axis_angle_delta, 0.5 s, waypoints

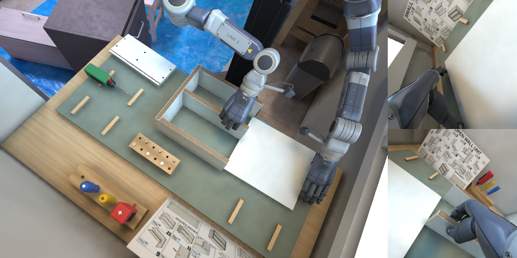R 477 146 133, 0 0 -100, 100 3 0, 10, tips 15 35 124, 21 60 125, 4 60 125, -13 60 122, -28 59 109. L 466 485 33, -1 26 -97, -100 -7 -1, 96, tips 15 36 106, 21 -130 107, 4 -131 109, -13 -131 105, -31 -125 83. Base. Camera 831 146 840, -33 -14 -93, -55 83 7

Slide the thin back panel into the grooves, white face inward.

right position: 0.0 0.0 0.2; rotation: -0.49 -0.34 -0.80 0.3; gripper: 0.0; thumb: 0.3 3.0 -1.4; index: -0.1 -1.5 -0.6; middle: 0.1 -0.9 -0.4; ring: 0.2 -0.7 -0.3; little: 0.0 -0.2 0.0
left position: 0.4 -0.3 0.0; rotation: 0.33 -0.18 -0.93 1.0; thumb: 0.1 0.0 0.0; index: 0.1 0.0 0.0; middle: 0.0 0.0 0.0; ring: 0.0 0.0 0.0; little: 0.0 0.0 0.0
base: 0.0 0.0 0.0
